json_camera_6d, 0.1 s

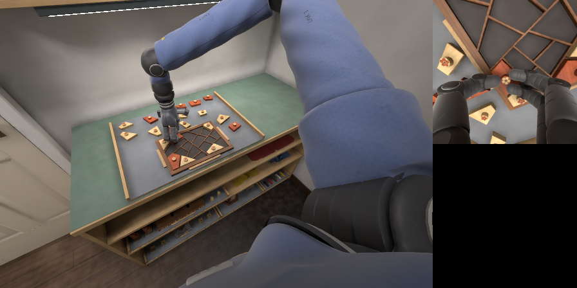R -201 -36 818, 1 69 73, -3 73 -69, 12, tips 0 -20 159, 15 16 160, -15 14 160. Base. Camera 1435, 0 -69 -73
{"arm": {"position": [-0.201, -0.036, 0.818], "rotation": [1.000, 0.016, -0.025, -0.029, 0.725, -0.688], "gripper": 0.012, "thumb": [0.000, -0.020, 0.159], "index": [0.015, 0.016, 0.160], "middle": [-0.015, 0.014, 0.160]}, "base": [0.000, 0.000, 0.000]}

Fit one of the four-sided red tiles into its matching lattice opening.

{"arm": {"position": [-0.202, -0.041, 0.813], "rotation": [1.000, 0.016, -0.025, -0.029, 0.725, -0.688], "gripper": 0.027, "thumb": [0.000, -0.026, 0.158], "index": [0.015, 0.024, 0.160], "middle": [-0.015, 0.025, 0.160]}, "base": [0.000, 0.000, 0.000]}
